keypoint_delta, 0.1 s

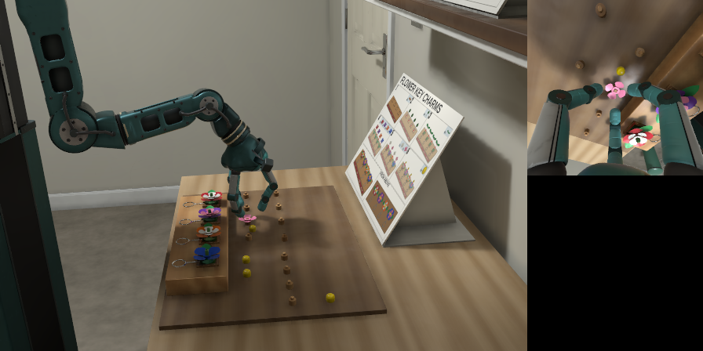R -63 537 1220, 0 100 0, -100 0 -5, 44, tips 0 -30 153, 26 15 152, -26 15 152. Base. Camera 592, -2 36 93, 100 5 0

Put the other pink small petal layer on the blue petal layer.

R499503500496499500505499501t500500500i500500500m500500500
